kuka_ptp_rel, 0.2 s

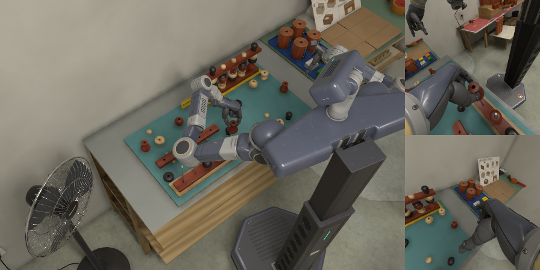R joints 69 70 -76 118 41 -88 90, 500 -283 328, 28 29 -92, 71 -71 0, 72, tips 15 -12 123, 15 106 124, 6 43 74, -10 40 66, -22 39 60. L joints 51 67 -79 85 111 -100 -56, 376 170 254, -38 3 -93, 17 98 -3, 10, tips 16 -30 124, 16 -64 125, 7 -45 63, -11 -43 55, -22 -42 51. Torso joints 686. Base. Camera -514 718 1650, 52 -24 -82, -40 -92 1

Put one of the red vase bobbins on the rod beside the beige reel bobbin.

R: GRIP(71.6)
L: PTP_REL {A1 0.13, A2 -1.39, A3 -0.91, A4 -0.71, A5 -1.48, A6 0.56, A7 -1.36}
L: GRIP(0.0)
